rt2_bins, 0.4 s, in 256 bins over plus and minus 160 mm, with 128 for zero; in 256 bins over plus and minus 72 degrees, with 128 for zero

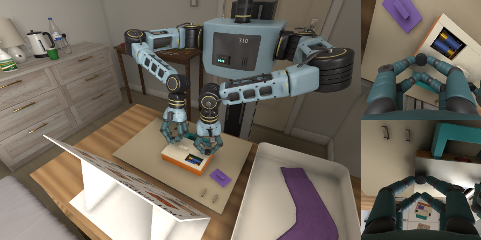R 480 -90 72, 33 4 -94, -12 99 0, 19, tips 19 -18 131, 19 18 131, -19 8 128, -19 -7 127. L 448 44 65, -2 -1 -100, 53 -85 0, 18, tips 19 17 130, 19 -17 131, -19 -5 127, -19 6 127. Base. Camera 914 242 563, -67 -45 -59, -53 85 -4

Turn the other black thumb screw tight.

0 128 128 129 128 128 128 184 128 117 130 130 141 131 128 134 129 128 123 129 128 128 128 128 128 128 180 128 147 133 128 102 137 128 107 136 128 149 136 128 128 128
